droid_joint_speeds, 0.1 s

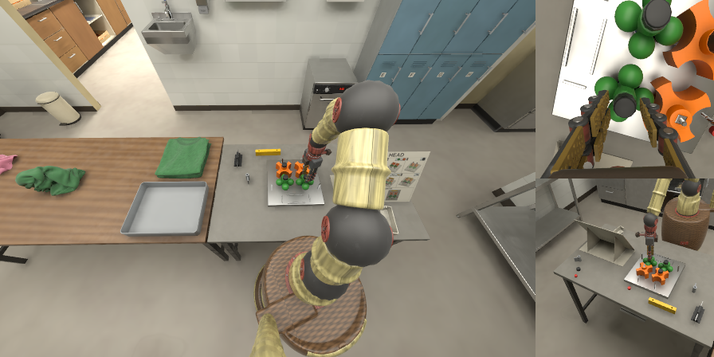R joints 29 11 38 97 0 33 -119, 477 -244 923, 0 0 -100, 100 0 0, 41. Torso joints 260. Base. Camera 42 162 1739, 51 -20 -84, -37 -93 0

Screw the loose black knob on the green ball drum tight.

[0.00, 0.02, -0.02, -0.03, -0.01, 0.07, -1.78, 0.85, 0.000, 0.000, 0.000, 0.00]
